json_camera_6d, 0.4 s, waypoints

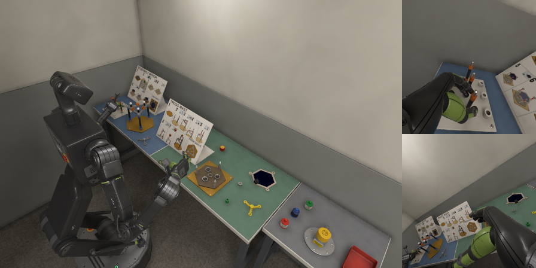R -128 109 1075, -49 -29 82, 86 -29 42, 96, tips 15 -12 123, 21 106 124, 4 106 125, -13 107 122, -28 104 102. L -663 -236 1942, 35 6 93, 88 33 -35, 28, tips 15 -26 125, 23 -68 125, 6 -68 125, -10 -40 66, -21 -39 60. Base. Camera 1141, 4 -78 -63
{"right": {"position": [-0.128, 0.109, 1.075], "rotation": [-0.114, -0.913, -0.391, 0.862, -0.287, 0.418], "gripper": 0.096, "thumb": [0.015, -0.012, 0.123], "index": [0.021, 0.106, 0.124], "middle": [0.004, 0.106, 0.125], "ring": [-0.013, 0.107, 0.122], "little": [-0.028, 0.104, 0.102]}, "left": {"position": [-0.663, -0.236, 1.942], "rotation": [0.327, -0.943, -0.061, 0.878, 0.327, -0.349], "gripper": 0.028, "thumb": [0.015, -0.026, 0.125], "index": [0.023, -0.068, 0.125], "middle": [0.006, -0.068, 0.125], "ring": [-0.010, -0.040, 0.066], "little": [-0.021, -0.039, 0.060]}, "base": [0.000, 0.000, 0.000]}

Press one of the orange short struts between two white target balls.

{"right": {"position": [-0.128, 0.109, 1.076], "rotation": [-0.114, -0.912, -0.393, 0.862, -0.288, 0.417], "gripper": 0.096, "thumb": [0.015, -0.012, 0.123], "index": [0.021, 0.106, 0.124], "middle": [0.004, 0.106, 0.125], "ring": [-0.013, 0.107, 0.122], "little": [-0.028, 0.104, 0.102]}, "left": {"position": [-0.664, -0.236, 1.942], "rotation": [0.327, -0.943, -0.061, 0.878, 0.327, -0.349], "gripper": 0.011, "thumb": [0.015, -0.036, 0.125], "index": [0.023, -0.060, 0.125], "middle": [0.006, -0.060, 0.125], "ring": [-0.010, -0.040, 0.066], "little": [-0.021, -0.039, 0.059]}, "base": [0.000, 0.000, 0.000]}
